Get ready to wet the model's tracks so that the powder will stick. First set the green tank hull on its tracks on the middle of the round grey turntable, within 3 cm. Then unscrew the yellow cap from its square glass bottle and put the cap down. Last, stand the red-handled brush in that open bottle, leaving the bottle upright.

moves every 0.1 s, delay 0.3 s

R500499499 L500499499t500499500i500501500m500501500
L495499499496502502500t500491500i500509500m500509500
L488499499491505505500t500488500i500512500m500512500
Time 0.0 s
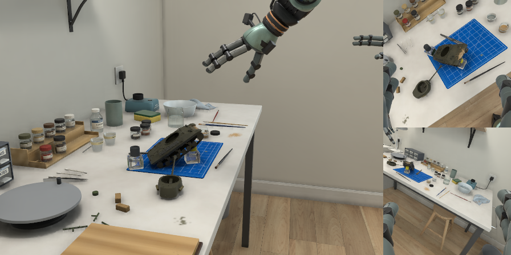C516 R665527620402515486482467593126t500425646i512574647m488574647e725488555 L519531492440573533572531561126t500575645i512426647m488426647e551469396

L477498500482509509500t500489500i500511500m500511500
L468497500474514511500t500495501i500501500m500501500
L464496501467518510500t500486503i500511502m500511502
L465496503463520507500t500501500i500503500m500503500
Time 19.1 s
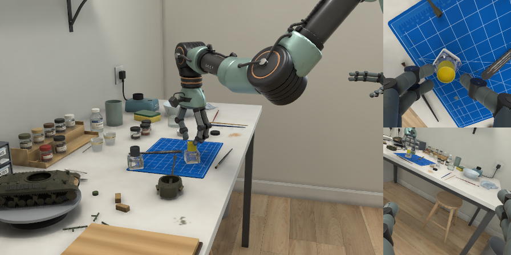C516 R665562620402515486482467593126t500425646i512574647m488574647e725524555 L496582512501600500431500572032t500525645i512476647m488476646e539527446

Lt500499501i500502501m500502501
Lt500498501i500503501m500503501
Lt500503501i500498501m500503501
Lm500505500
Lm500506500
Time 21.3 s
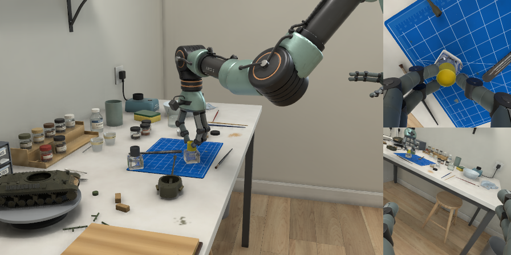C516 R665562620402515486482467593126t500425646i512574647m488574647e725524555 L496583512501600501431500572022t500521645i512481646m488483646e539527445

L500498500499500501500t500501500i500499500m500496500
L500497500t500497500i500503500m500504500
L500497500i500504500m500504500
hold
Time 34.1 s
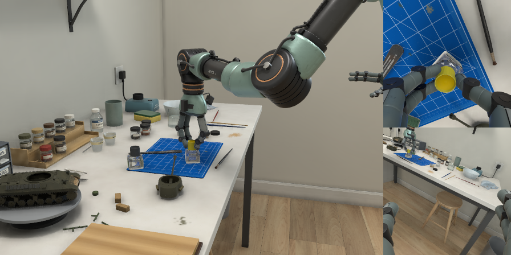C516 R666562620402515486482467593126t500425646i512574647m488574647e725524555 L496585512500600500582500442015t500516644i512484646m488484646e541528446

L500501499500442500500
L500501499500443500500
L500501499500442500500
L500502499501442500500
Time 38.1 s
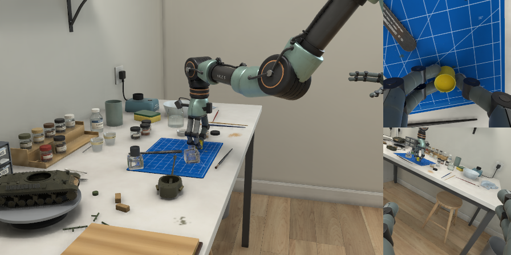C516 R666563620402515486482467593126t500425646i512574647m488574647e725524555 L502594538499600501551500586015t500516644i512484646m488484646e550532473

L500499499
hold
hold
hold
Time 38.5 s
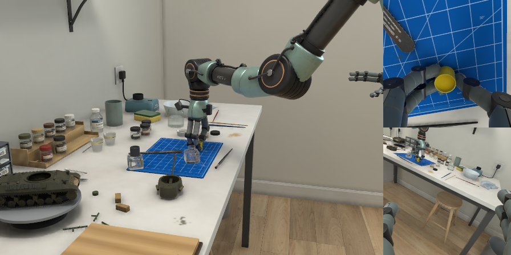C516 R666562620402515486482467593126t500425646i512574647m488574647e725524555 L502594538499600501551500586015t500516644i512484646m488484646e550532474

hold
hold
Lt500479490i500517493m500517493
Lt500495498i500504499m500504499
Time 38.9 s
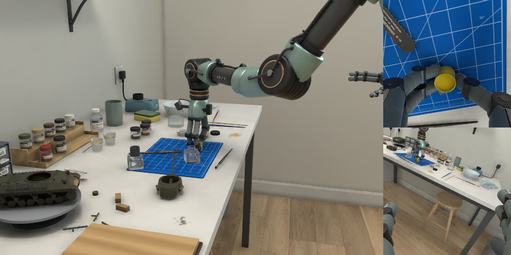C516 R666562620402515486482467593126t500425646i512574647m488574647e725524555 L501594538499600501551500586015t500516644i512484646m488484646e550532474

L501499499t500501500i500499500m500499500
Lt500502500i500498500m500498500
Lt500503500i500497500m500497500
Lt500505500i500494500m500495500
Lt500509500i500490500m500491500
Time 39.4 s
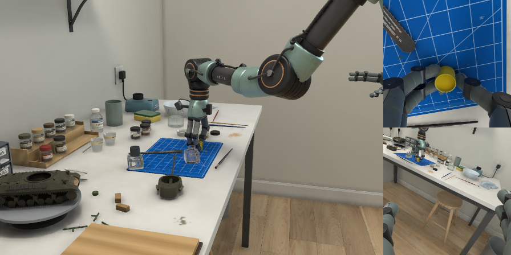C516 R665563620402515486482467593126t500425646i512574647m488574647e725524555 L502594538499600501551500586019t500519645i512482647m488482647e550532473

Lt500507501i500493500m500493500
Lm500496500
hold
hold
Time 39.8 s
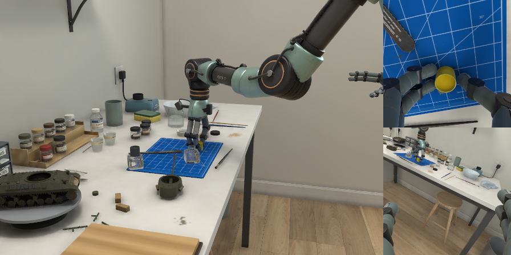C516 R665562620402515486482467593126t500425646i512574647m488574647e725524555 L502594538499600501551500586036t500527645i512474647m488474647e550532473

hold
L500490499
L500479500t500504500i500496500m500496500
L500468506501502500500t500512500i500488500m500488500
L501463515503504500500t500520500i500480500m500480500
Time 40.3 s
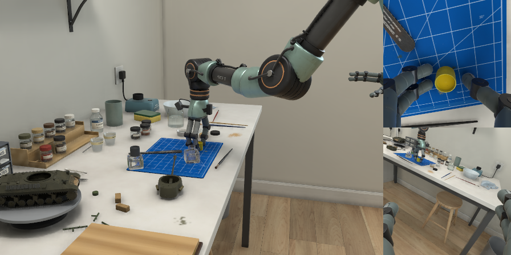C516 R665563620402515486482467593126t500425646i512574647m488574647e725524555 L502593538499600501551500586038t500528646i512473647m488473647e550532473

L503465532508508501500t500525500i500475500m500475500
L505470548511512501500t500525500i500473500m500472500
L507473557513514502500t500527500i500473500m500473500
L508471560514515503500t500518500i500483500m500484500
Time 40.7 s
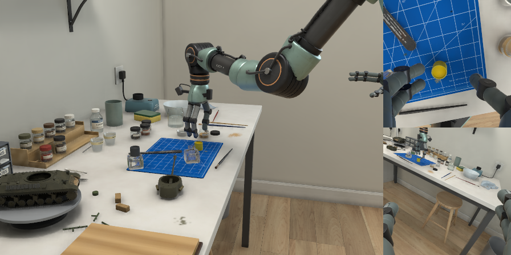C516 R665562620402515486482467593126t500425646i512574647m488574647e725524555 L503578547499600508558494581083t500551646i512451647m488451647e548530476

L509470557513515504500t500509500i500489499m500489499
L510468557513516505500t500504499
L512467556513515505500t500503499
L514466555513515506500i500499500
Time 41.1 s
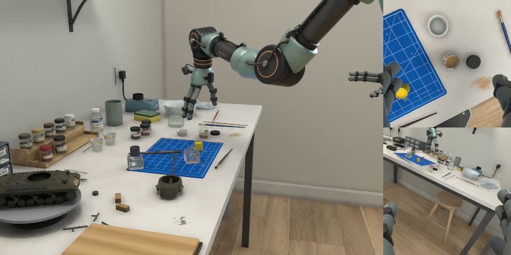C516 R665563620402515486482467593126t500425646i512574647m488574647e725524555 L506568570499597525572484567126t500572646i512429647m488429647e550525490

L516465554513515506500
L518465553514515507500
L519464552513515508500
L521463551513515509500
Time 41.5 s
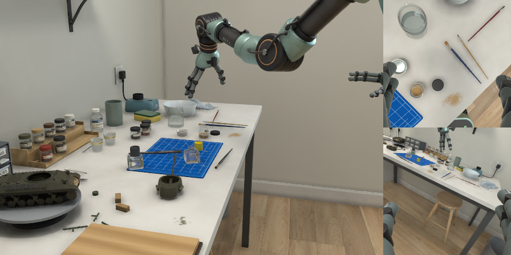C516 R666563620402515486482467593126t500425646i512574647m488574647e726524554 L512554594499591542587480546126t500575645i512426647m488426646e553518503

L523461550513515510500
L524463546513514510500
L524465540512512509500
L521469533510511508500
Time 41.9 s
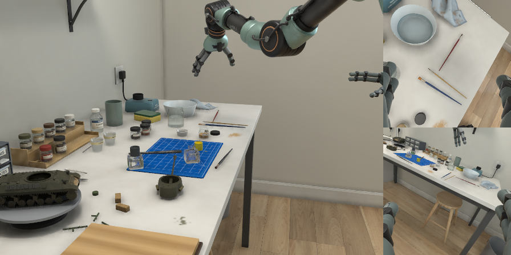C516 R666563620402515486482467593126t500425646i512574647m488574647e726524554 L522537619499580560597486519126t500575645i512426647m488426646e558509513

L516477523507508506500
L511483515505505504500
L505491506503503502500
hold
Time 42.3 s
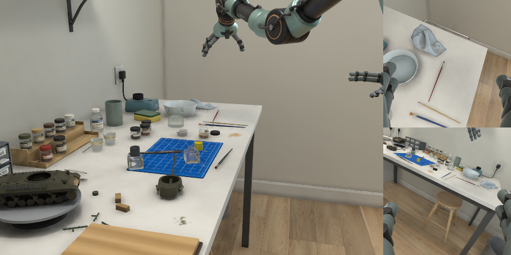C516 R666563620402515486482467593126t500425646i512574647m488574647e726524554 L530527631501573569600494505126t500575645i512426647m488426646e562502520

L500499498
hold
hold
hold
hold
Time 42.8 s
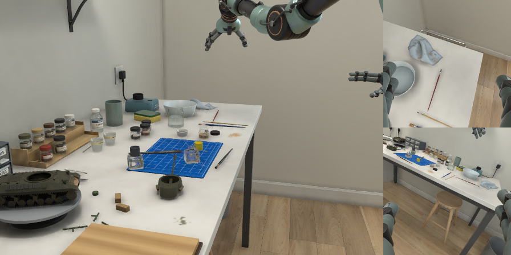C516 R666563620402515486482467593126t500425646i512574647m488574647e726524554 L531525633501571571600496502126t500575645i512426647m488426646e562501521

L500499497
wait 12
R500500498 L500500498
R500503498e498504502 L500503498e500502501
R499508499e498510502 L500508498e499508501
R499513499e498515501 L500513498e499513501
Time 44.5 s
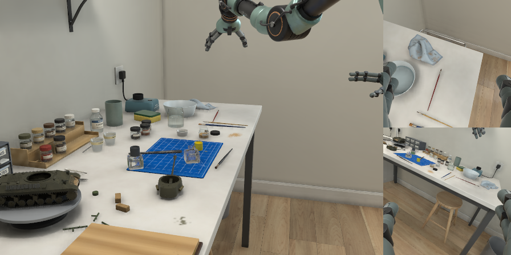C516 R666563620402515486482467593126t500425646i512574647m488574647e726524554 L531525633501571571600496502126t500575645i512426647m488426646e562501521

R499517499e498519501 L499518499e499516501
R500521499e497521502 L499522499e500519501
R500525499e495523503 L500526498e500522500
R500524498e495522503 L500524498e500522500
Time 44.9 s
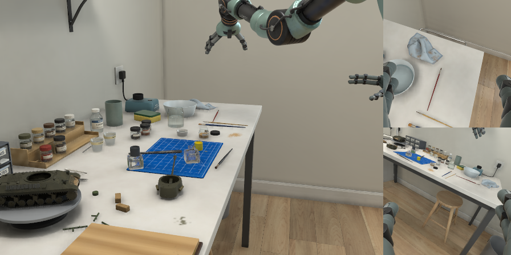C516 R665568620402515486482467593126t500425646i512574647m488574647e725529554 L531531633501571571600496502126t500575645i512426647m488426646e562507521

R499522498e497522502 L500522498e500520501
R500520498e498521501 L500520498e500519501
R500520499e498521502 L500520498e500519501
R500519499e499522501 L500519498e500519501
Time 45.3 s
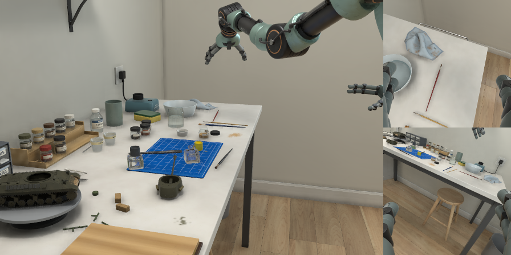C516 R666578620402515486482467593126t500425646i512574647m488574647e724539555 L531540633501571571600496502126t500575645i512426647m488426646e563516520

R499520499e499522501 L500520499e500520501
R500521498e498522501 L500521499e500520501
R500520498e498521501 L500521498e500520501
R500519499e499521501 L499519498e499519501
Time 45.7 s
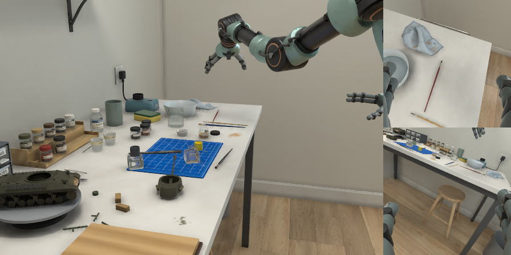C516 R666586620402515486482467593126t500425646i512574647m488574647e724548555 L531549633501571571600496502126t500575645i512426647m488426646e563525520

R500520499e498522501 L499519498e499520501
R500521499e498522501 L500521498e500520501
R499521499e498522501 L500522499e500520501
R499521498e498522501 L500521499e500520501
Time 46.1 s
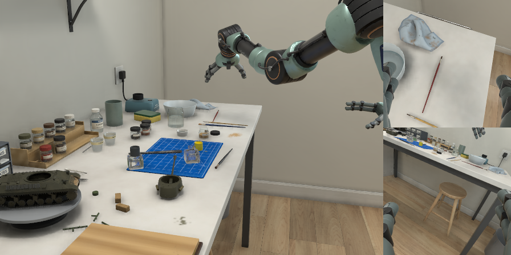C516 R666596620402515486482467593126t500425646i512574647m488574647e724557555 L531558633501571571600496502126t500575645i512426647m488426646e562534520

R500521498e498522501 L500520498e500520501
R500519499e499521501 L500519498e500520501
R500519499e499521501 L500520498e500520501
R500520499e499522501 L500521499e500520501
